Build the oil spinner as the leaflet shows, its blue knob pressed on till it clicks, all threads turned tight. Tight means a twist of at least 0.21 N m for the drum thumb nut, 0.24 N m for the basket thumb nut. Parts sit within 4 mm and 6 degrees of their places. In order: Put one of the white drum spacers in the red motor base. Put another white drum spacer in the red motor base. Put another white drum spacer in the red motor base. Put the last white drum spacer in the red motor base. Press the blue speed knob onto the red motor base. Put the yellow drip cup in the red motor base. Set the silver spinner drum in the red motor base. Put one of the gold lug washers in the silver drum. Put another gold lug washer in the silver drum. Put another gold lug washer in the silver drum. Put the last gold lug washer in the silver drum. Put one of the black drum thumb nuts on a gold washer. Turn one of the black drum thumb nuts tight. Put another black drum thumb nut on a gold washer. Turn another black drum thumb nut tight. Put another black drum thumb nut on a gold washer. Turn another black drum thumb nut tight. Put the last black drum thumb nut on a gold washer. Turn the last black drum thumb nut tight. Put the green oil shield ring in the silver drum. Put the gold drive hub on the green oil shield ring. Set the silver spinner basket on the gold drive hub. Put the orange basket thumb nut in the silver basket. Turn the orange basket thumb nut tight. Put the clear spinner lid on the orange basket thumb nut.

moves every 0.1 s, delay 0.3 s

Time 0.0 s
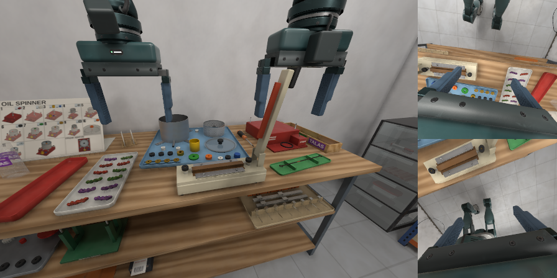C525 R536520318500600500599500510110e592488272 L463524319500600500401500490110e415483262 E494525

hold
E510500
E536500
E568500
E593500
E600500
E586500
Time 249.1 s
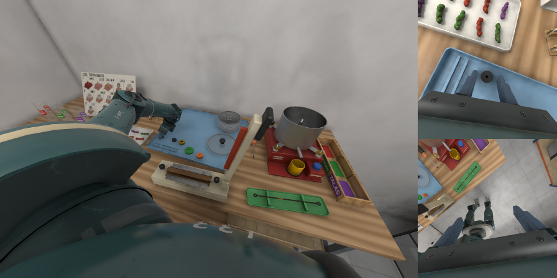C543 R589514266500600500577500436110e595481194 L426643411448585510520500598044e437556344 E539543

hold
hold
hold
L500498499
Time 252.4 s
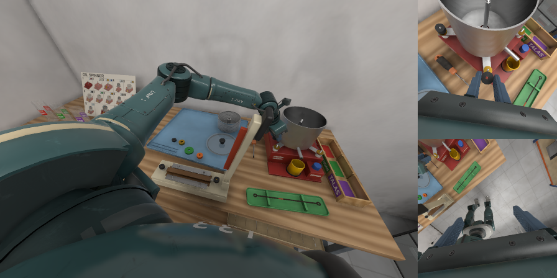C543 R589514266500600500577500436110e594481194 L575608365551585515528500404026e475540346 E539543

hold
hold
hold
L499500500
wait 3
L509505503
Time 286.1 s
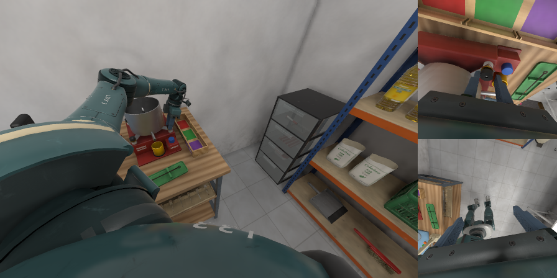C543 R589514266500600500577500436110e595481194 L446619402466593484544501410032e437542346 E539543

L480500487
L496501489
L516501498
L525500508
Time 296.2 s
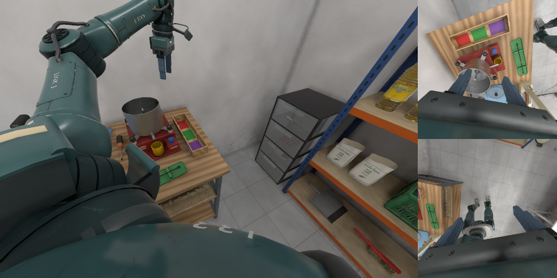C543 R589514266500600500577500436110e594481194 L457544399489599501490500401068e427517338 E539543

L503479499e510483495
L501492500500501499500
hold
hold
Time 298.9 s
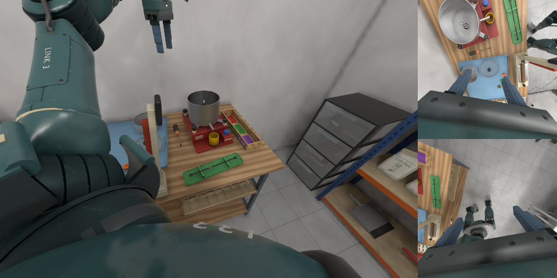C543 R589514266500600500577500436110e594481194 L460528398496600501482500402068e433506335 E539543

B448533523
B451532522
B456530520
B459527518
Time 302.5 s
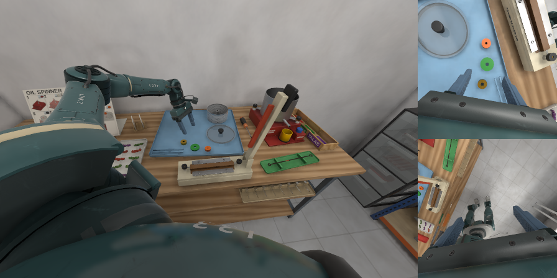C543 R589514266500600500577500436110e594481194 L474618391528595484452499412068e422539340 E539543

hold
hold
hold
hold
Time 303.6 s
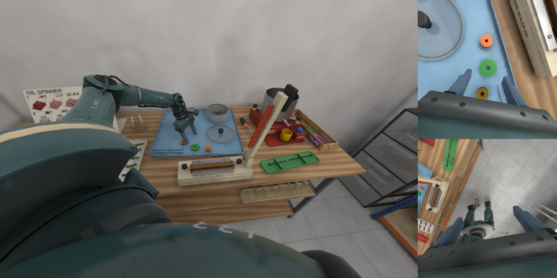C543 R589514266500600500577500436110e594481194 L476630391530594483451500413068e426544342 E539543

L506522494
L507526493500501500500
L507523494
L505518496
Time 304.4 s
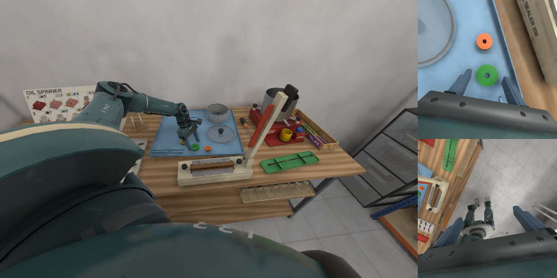C543 R589514266500600500577500436110e594481194 L480643388529594483450500413068e431550343 E539543

L500500500500500500460
L500500500500500500460
L500500500500500500490
L500500500500500500490
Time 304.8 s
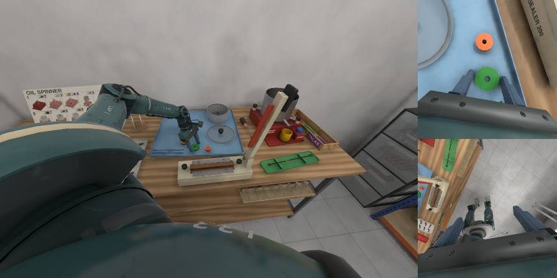C543 R589514266500600500577500436110e594481194 L480644387530594483450500413052e431550344 E539543

L500497500500500500490
L501484502500498500500
L504470504500495500500e491483498
L510458511500486500500e492479499
L518450519500476500500e494478499
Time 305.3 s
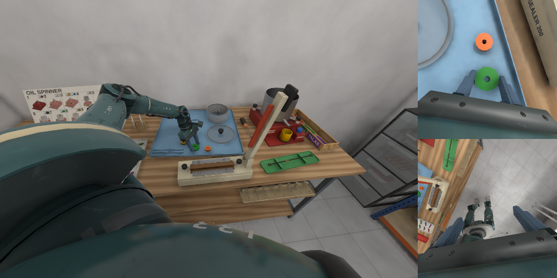C543 R589514266500600500577500436110e594481194 L480644387530594483450500413051e431550343 E539543

L521448524500470500500e498479499
L522448525500468500500e501482500
L522449525500467500500e504484501
L520452524500467500500e509484503
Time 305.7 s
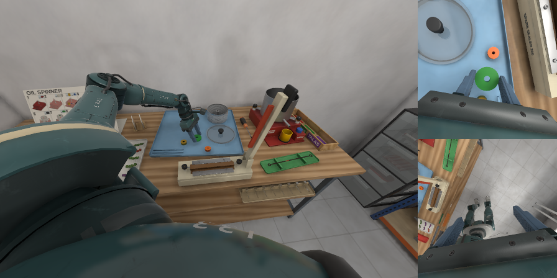C543 R589514266500600500577500436110e594481194 L485627392533594490470500405051e428542343 E539543

L519453524500467500500e513481503
L518454523500468500500e517478503
L517457521500470500500
L515463518500473500500
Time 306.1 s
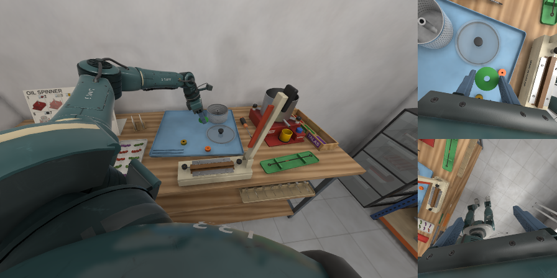C543 R589514266500600500577500436110e594481194 L495602404533594509525500403051e431532343 E539543

L512471515500478500500
L508479510500484500500e512495501
L504489505501491500500
hold
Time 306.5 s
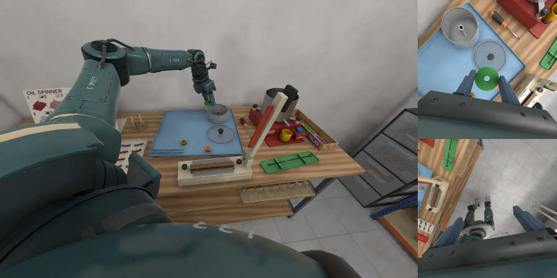C543 R589514266500600500577500436110e594481194 L502585412527594520560500420051e438525344 E539543

hold
hold
hold
hold
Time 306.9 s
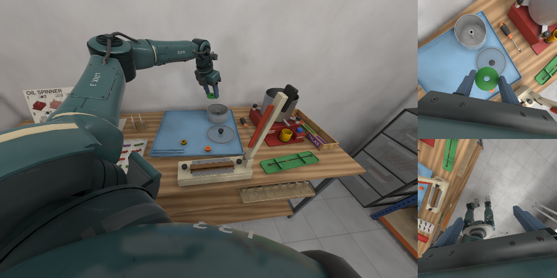C543 R589514266500600500577500436110e594481194 L504580415524594525572501430051e441524345 E539543

B504500497
B513501488
L501501501 B527502475
B541503462
B551504453
B556504448
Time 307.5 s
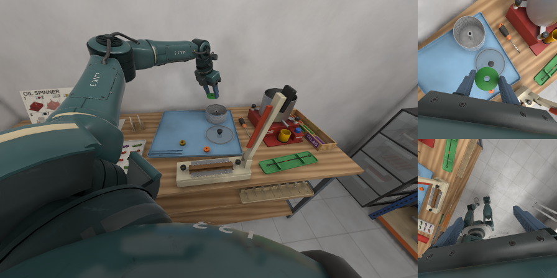C543 R589514266500600501577500436110e595481195 L504579415524594525572500430051e442524345 E539543

B558503446
B557503447
B552503452
B543503460
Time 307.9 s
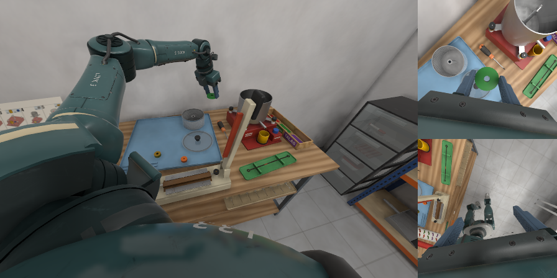C543 R589514266500600500577500436110e594481194 L504580415524594525572500430051e441524345 E539543

B530502471
B517501484
hold
hold
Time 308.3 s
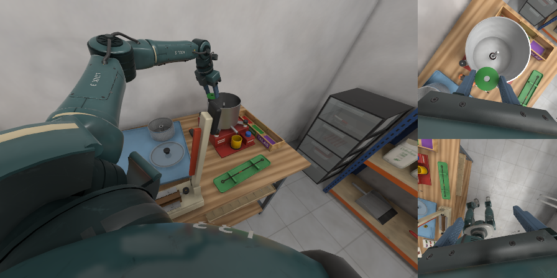C543 R589514266500600500577500436110e594481193 L504580415523594525572501430051e443524346 E539543

hold
hold
hold
hold
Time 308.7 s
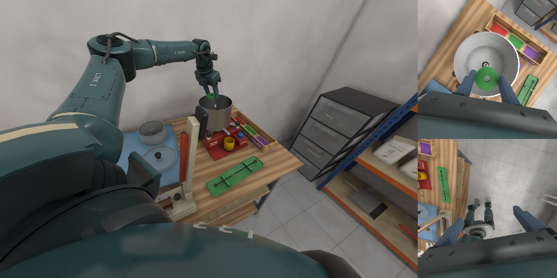C543 R589514266500600501577500436110e595481194 L504580415524594525572500430051e441524345 E539543

hold
L500507499500497500500
L500514499500494500500
L500516500
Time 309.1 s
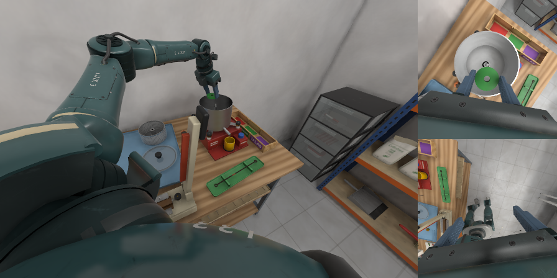C543 R589514266500600500577500436110e594481194 L504580415524594525572500430051e441524345 E539543

L500514500
L500508500499499500500
L500502500
L500500500500500500500
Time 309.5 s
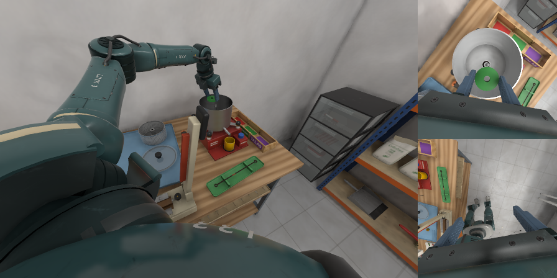C543 R589514266500600500577500436110e594481194 L504584415522594526575500434051e441525345 E539543

hold
hold
hold
L500500499
hold
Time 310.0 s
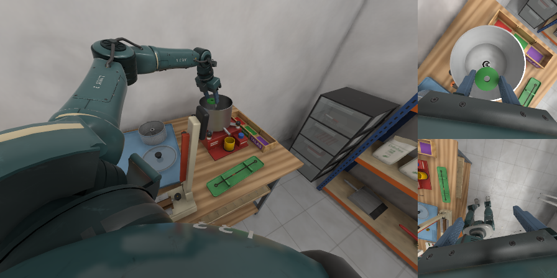C543 R589514266500600500577500436110e594481194 L504586415522594526576500435051e442526345 E539543

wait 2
L507504509
L514508517
L514511515
L508511509
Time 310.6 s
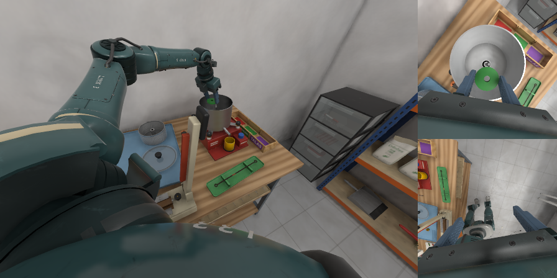C543 R589514266500600500577500436110e594481194 L504587415522594526576500435051e444527346 E539543

L502512504
L501512501
L500511500
L500511500
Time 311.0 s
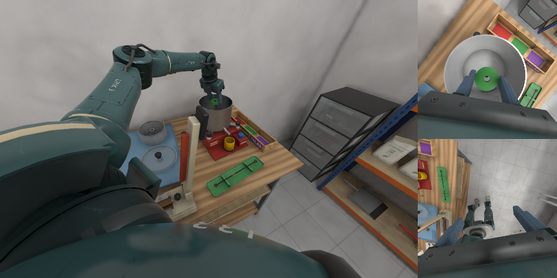C543 R589514266500600500577500436110e594481194 L509592421522594526576500435051e451530347 E539543

L500510500
L500508500
L500506499
L500502500
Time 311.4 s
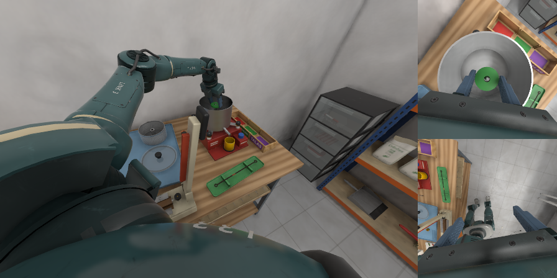C543 R589514266500600500577500436110e594481194 L509597421522594526576500435051e452532348 E539543

hold
hold
L500512500
L500524500
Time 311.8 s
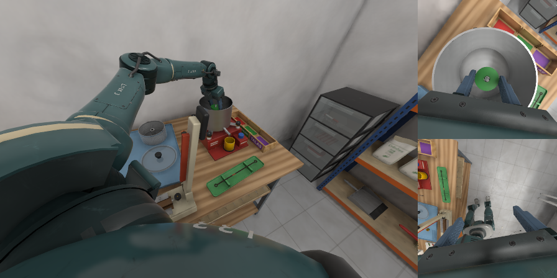C543 R589514266500600500577500436110e594481194 L509598421522594526576500435051e452533348 E539543

L500529500
L500528500
L499526500
L499522500500500500512
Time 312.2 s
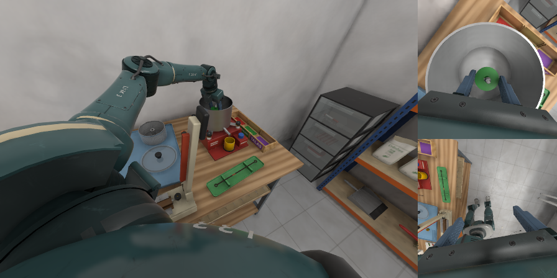C543 R589514266500600500577500436110e594481194 L509604421522594526576500435051e453536348 E539543

L500513500
L500504500
L500500500
L500497500
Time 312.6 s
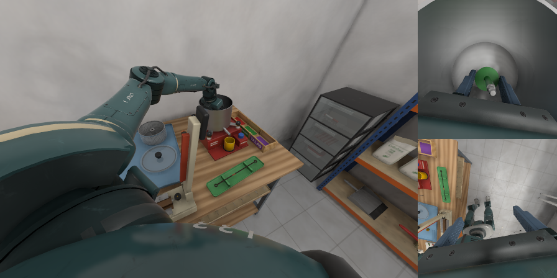C543 R589514266500600500577500436110e594481194 L509615421523594525576499435053e454541348 E539543

L500484500
L500468500
L500453500e493475498
L500445499500500500490e493472497
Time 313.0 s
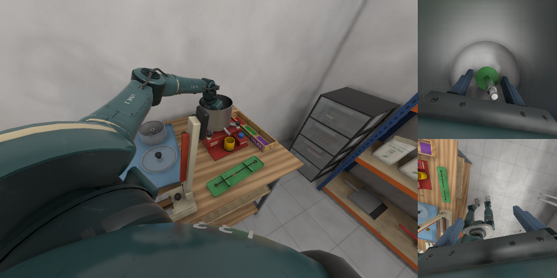C543 R589514266500600500577500436110e594481194 L509615421522594526576500435063e454540348 E539543

L500443500500499500500e495474496
L500447500500497500500e498477496
L500458501500494500500e501481496
L499472501500493500500
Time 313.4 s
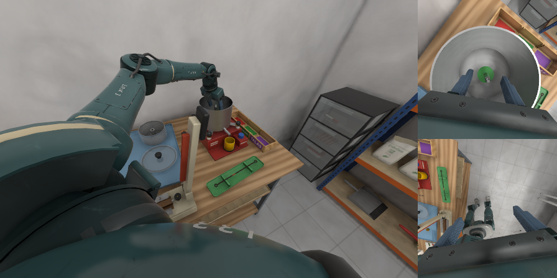C543 R589514266500600500577500436110e594481194 L509594421522594526576500435053e451529347 E539543

L499486500500495500500
hold
hold
hold
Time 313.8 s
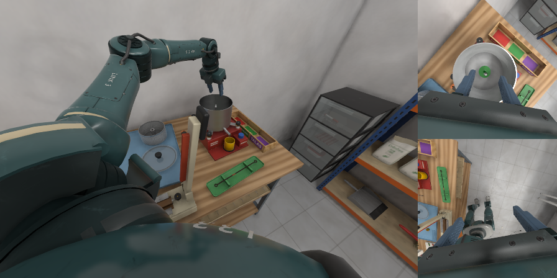C543 R589514266500600500577500436110e594481194 L509578421521594528580500441053e451524346 E539543

hold
B499500501
B493500505
L500500500 B482501514
B469501524
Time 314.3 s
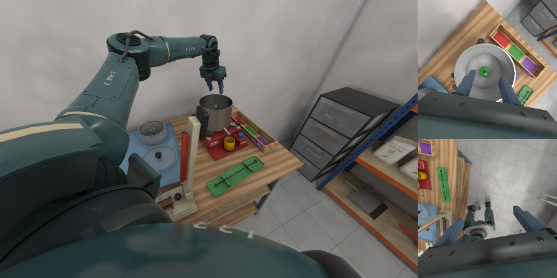C543 R589514266500600500577500436110e594481194 L509577421520594528582500442053e451523346 E539543

B457501532
B448501538
B442500543
B439500546
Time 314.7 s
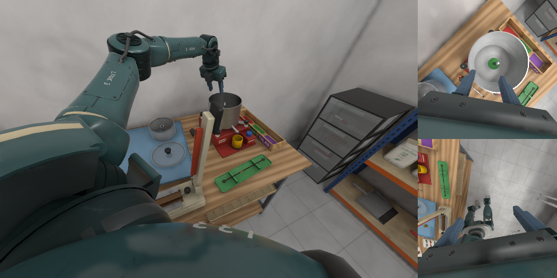C543 R589514266500600500577500436110e595481194 L509577421520594528582500442053e454523348 E539543

B439500547
B442501544
B447501541
B455500535
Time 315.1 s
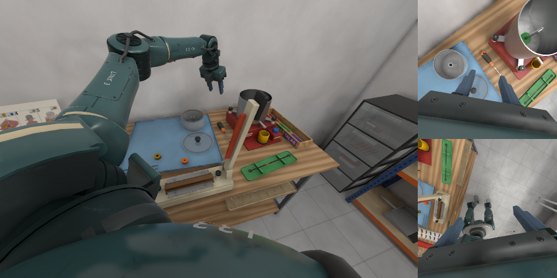C543 R589514266500600500577500436110e596481195 L509577421520594528582500442053e456523349 E539543

B465500527
B477501517
B490501508
hold
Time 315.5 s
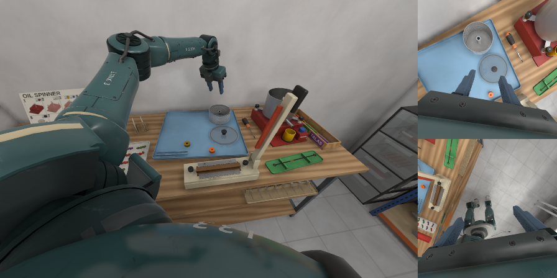C543 R589514266500600501577500436110e595481194 L509577421520594529581500442053e452523347 E539543

hold
hold
hold
hold
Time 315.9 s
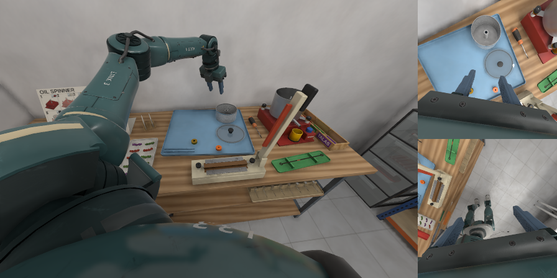C543 R589514266500600500577500436110e594481194 L509577421520594528581500442053e451523346 E539543

hold
hold
hold
hold
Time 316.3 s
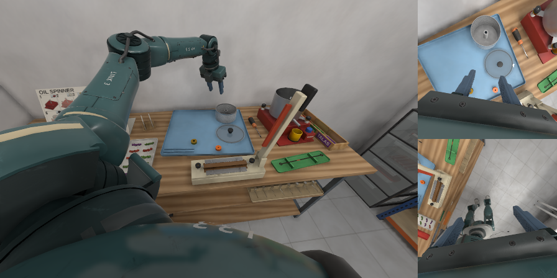C543 R589514266500600500577500436110e594481194 L509577421520594528581500442053e451523346 E539543

L492512493500492500500
L484525485500483500500
L476536479501477500500e467509497
L472542475501473500500e465517496
L469546472501470500500e469520496
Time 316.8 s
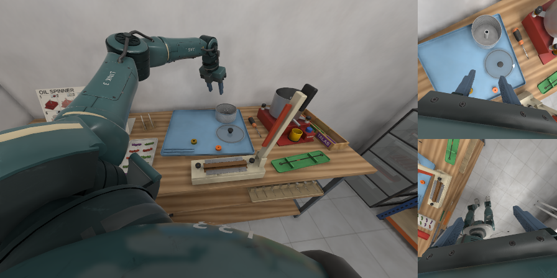C543 R589514266500600500577500436110e594481194 L507579420518594529584500446053e449523346 E539543

L469547471501469500500e474520495
L469547470501470500500
L469547470501472500500
L473546474501475500500e488520497
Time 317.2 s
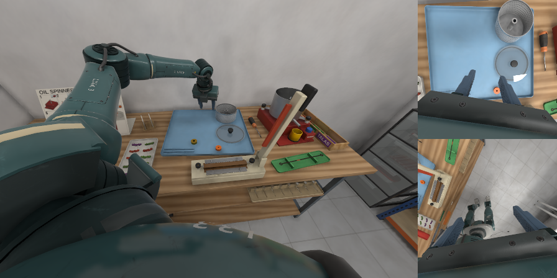C543 R589514266500600500577500436110e594481194 L494599407504593536599501488053e432531344 E539543

L478545480500480500500e494521499
L486537490500488500500e502513501
L494527497500495500500e506507503
L499514500
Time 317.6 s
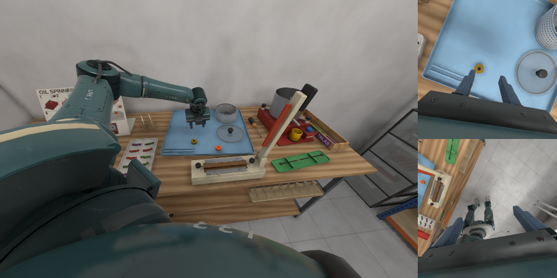C543 R589514266500600500577500436110e594481194 L481620396489593536596500528053e427540342 E539543

hold
hold
hold
hold
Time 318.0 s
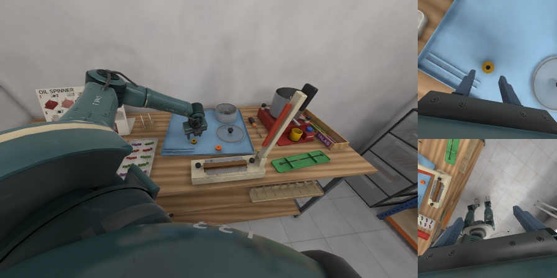C543 R589514266500600500577500436110e594481194 L479630394487593535594500535053e429541343 E539543

hold
L501500500
hold
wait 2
L499511504
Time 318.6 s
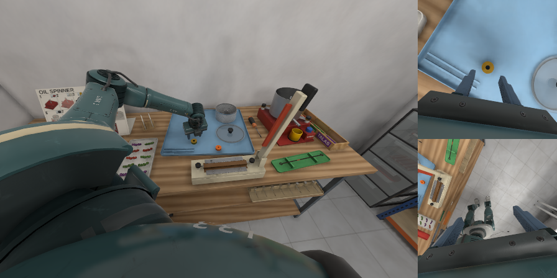C543 R589514266500600500577500436110e594481194 L479630394487593535594500535053e429541343 E539543

L498521508
L497524510
L497522509
L498518506
L498513505
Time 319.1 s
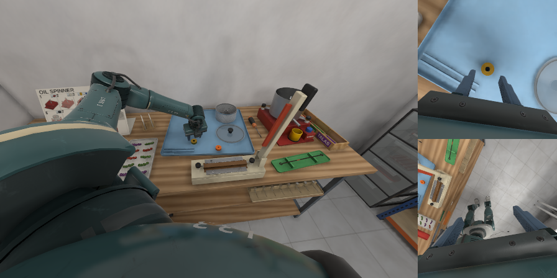C543 R589514266500600500577500436110e594481194 L478636396487593535594500535053e432544344 E539543

L499508503
L500504502501500500460
L500502501501500500460
L499501500500500500460
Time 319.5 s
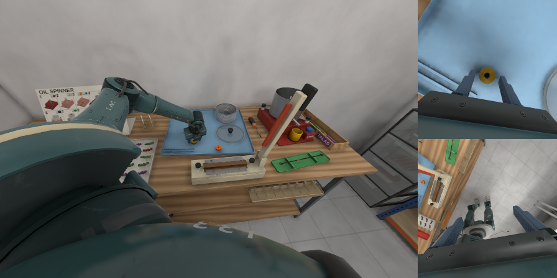C543 R589514266500600500577500436110e594481194 L477643399487593535594500535053e435547345 E539543

L499500500500500500460
L500500500500500500467
hold
L500498500
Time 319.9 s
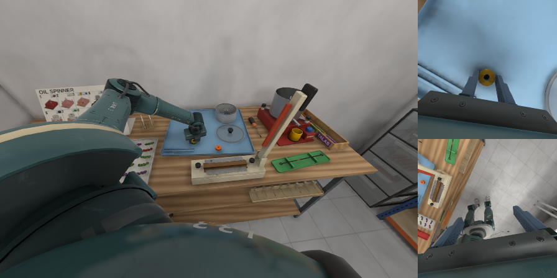C543 R589514266500600500577500436110e594481194 L477644399487593535594500535033e435548345 E539543

L501486501500501500500
L503472502500503500500
L510461506500511499500e489482498
L517454511499519500500
L522451514499523500500
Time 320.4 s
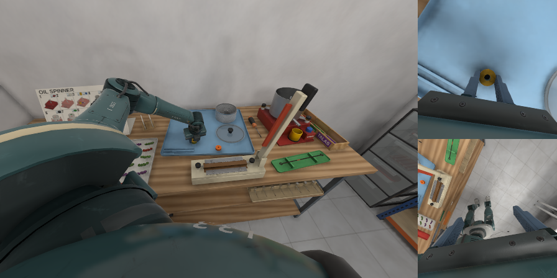C543 R589514266500600500577500436110e594481194 L478640400487593536594500534033e433545344 E539543

L524450516500526500500
L524449516500528500500
L524449515500528500500
L524449515500529500500
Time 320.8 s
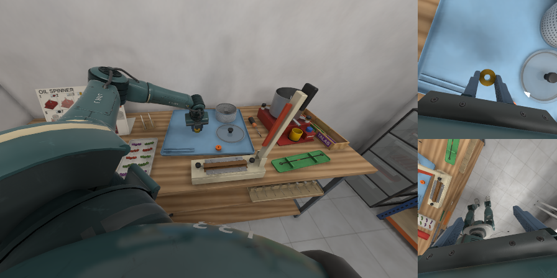C543 R589513266500600500577500436110e594481194 L484622404496593537599500510033e430539344 E539543

L524451514500529500500e512485503
L522455513500527500500
L520459511500524500500
L515468508500519500500
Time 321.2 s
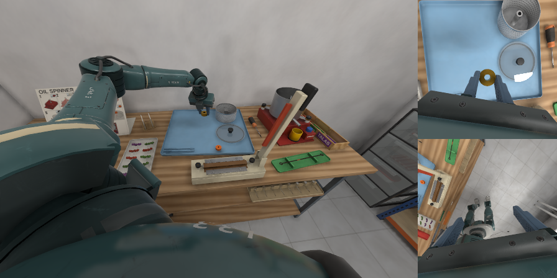C543 R588513266500600500577500436110e594481194 L496596411514593534593500462033e433532344 E539543

L510478506501514500500
L505489503
L502496501500502500500
hold
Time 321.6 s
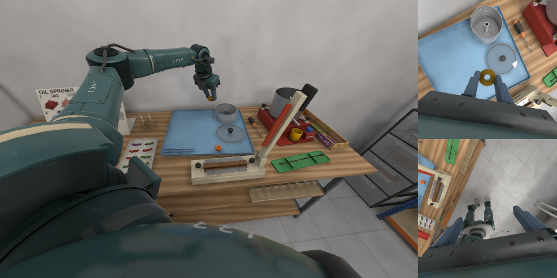C543 R589514266500600500577500436110e594481194 L503582415524593528577500436033e438529345 E539543

hold
hold
hold
L499501500
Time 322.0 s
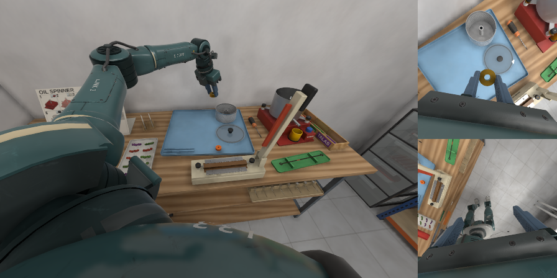C543 R589514266500600500577500436110e594481194 L505579416526593527573500431033e440529345 E539543

hold
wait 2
B503500498
B512499491
B525498481
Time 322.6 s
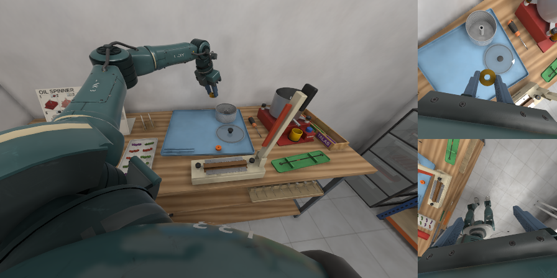C543 R589514266500600500577500436110e594481194 L504579416526593527573500432033e440529345 E539543

B538497471
B548496464
B555495459
B560495454
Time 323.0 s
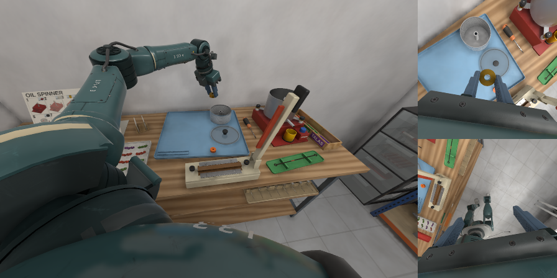C543 R589513266500600501577500436110e595481194 L505579416526593527573500432033e440529346 E539543

B561495453
B560494454
B556495458
B548496463
